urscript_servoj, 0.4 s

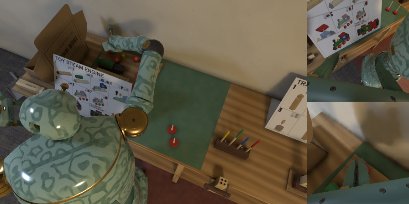R joints -64 139 45 80 -126 27 57, 720 -316 88, 70 6 -71, 9 -100 0, 5. L joints 77 69 -57 134 -86 76 -56, 370 143 218, -5 -71 -70, -100 7 0, 84. Torso joints 242. Base. Camera -233 -185 1131, 42 -18 -89, -40 -91 -1
servoj([-1.1138, 2.4317, 0.7931, 1.4010, -2.2005, 0.4705, 0.9991]) # right
rq_move(243) # right
servoj([1.3512, 1.2120, -0.9866, 2.3386, -1.5015, 1.3297, -0.9823]) # left
rq_move(60) # left
set_torso([0.242])
set_base([0.000, 0.000, 0.0000])

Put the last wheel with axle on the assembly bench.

servoj([-0.9268, 2.2123, 0.7477, 1.7151, -2.3468, 0.5478, 0.9985]) # right
rq_move(254) # right
